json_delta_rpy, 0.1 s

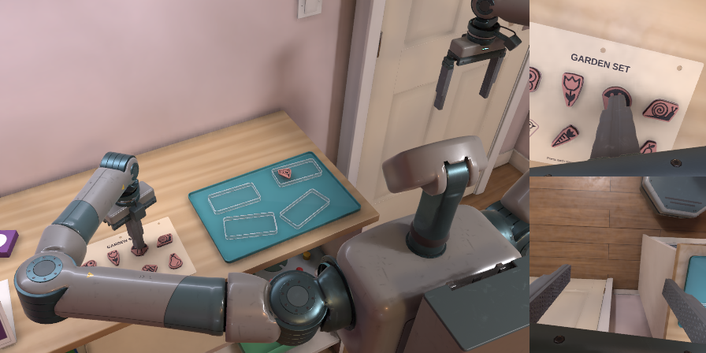R 455 -394 317, 0 0 -100, 0 100 0, 128. L 543 462 28, 0 0 -100, 45 -89 0, 0. Base. Camera -389 473 1073, 68 -27 -68, -37 -93 0

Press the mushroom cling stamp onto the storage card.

{"left": {"position": {"x": 0.0, "y": -0.1, "z": -1.6}}}
